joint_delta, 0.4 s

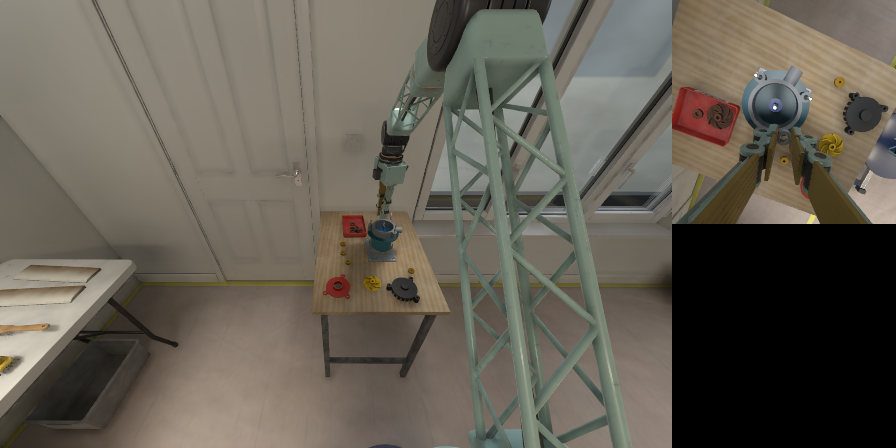R joints 0 43 87 1 52 74, 887 7 258, -2 1 -100, -96 -26 2, 19. Torso joints 147. Base. Camera 66 210 830, 79 0 -61, 0 -100 0

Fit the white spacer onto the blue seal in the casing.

R514541479491467492491 B500500500
